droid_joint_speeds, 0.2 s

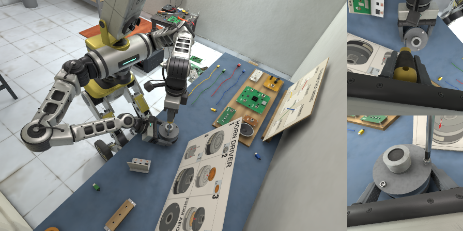R joints 83 56 -101 129 -151 31 56, 439 -52 805, 56 66 -50, 76 -65 -1, 92. L joints 126 -13 -110 44 -46 97 88, 465 -82 996, -1 0 -100, -56 83 0, 33. Torso joints 239. Base. Camera 749 -440 1538, -39 51 -77, 71 69 10

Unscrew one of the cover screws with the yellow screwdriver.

[0.00, 0.00, 0.00, 0.00, 0.00, 0.00, 0.00, 0.20, -0.13, 0.02, 0.31, -0.02, -0.32, 0.12, -2.14, 0.84, 0.000, 0.000, 0.000, 0.00]
